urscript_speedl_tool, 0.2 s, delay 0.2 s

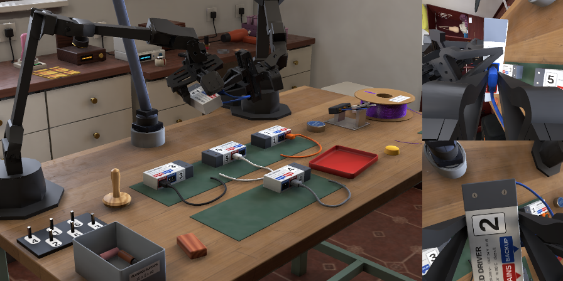R -33 433 1508, 9 87 48, 84 -33 43, 55. L 27 413 1508, -82 33 -47, 26 94 21, 11. Camera 606, 0 35 94, 100 0 0

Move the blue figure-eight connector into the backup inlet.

speedl(in_tool([0.002, 0.006, 0.001, -0.03, 0.00, 0.00]), a=5) # right
rq_move(82) # right
speedl(in_tool([-0.004, 0.000, 0.023, 0.00, -0.01, 0.00]), a=5) # left
rq_move(250) # left
